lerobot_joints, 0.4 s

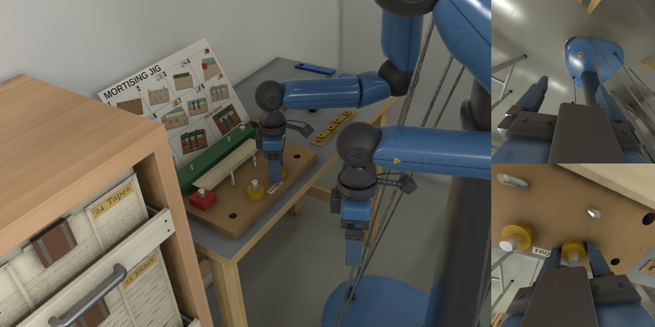R joints -22 -9 107 0 -98 17, 356 -102 840, 0 0 -100, 9 -100 0, 54. L joints 0 -51 145 0 -94 0, 139 216 925, 0 0 -100, 0 -100 0, 94. Torso joints 756. Base. Camera 126 881 1596, 25 -77 -58, -97 -23 -11
{"right_j1.pos": -22.4, "right_j2.pos": -9.1, "right_j3.pos": 107.1, "right_j4.pos": 0.0, "right_j5.pos": -98.1, "right_j6.pos": 17.1, "right_grip.pos": 57, "left_j1.pos": 0.5, "left_j2.pos": -51.4, "left_j3.pos": 145.0, "left_j4.pos": 0.0, "left_j5.pos": -93.6, "left_j6.pos": -0.5, "left_grip.pos": 100, "t1.pos": 756.4, "forward.pos": 0.0, "left.pos": 0.0, "turn_left.pos": 0.0}

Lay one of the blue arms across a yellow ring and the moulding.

{"right_j1.pos": -22.3, "right_j2.pos": -8.8, "right_j3.pos": 113.0, "right_j4.pos": 0.0, "right_j5.pos": -104.3, "right_j6.pos": 17.0, "right_grip.pos": 57, "left_j1.pos": 0.5, "left_j2.pos": -51.4, "left_j3.pos": 145.0, "left_j4.pos": 0.0, "left_j5.pos": -93.6, "left_j6.pos": -0.5, "left_grip.pos": 100, "t1.pos": 756.4, "forward.pos": 0.0, "left.pos": -0.1, "turn_left.pos": 0.0}
